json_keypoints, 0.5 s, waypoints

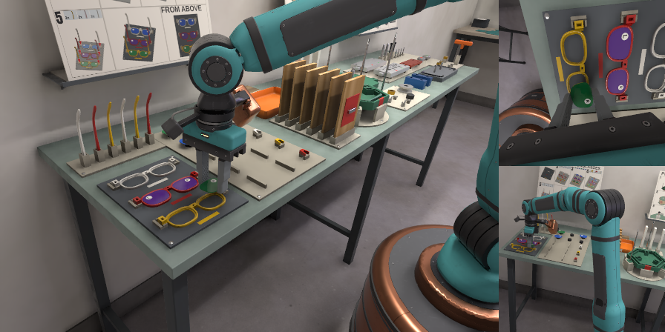R 738 106 807, 2 1 -100, 84 -54 1, 37. Camera 668 658 1173, 0 -86 -51, -100 -4 6
{"arm": {"points": [736.4, 105.1, 927.2, 714.5, 121.3, 807.0, 762.3, 90.9, 807.5]}}

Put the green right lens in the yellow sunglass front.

{"arm": {"points": [739.2, 118.4, 920.4, 719.7, 134.3, 800.4, 758.4, 101.4, 800.5]}}
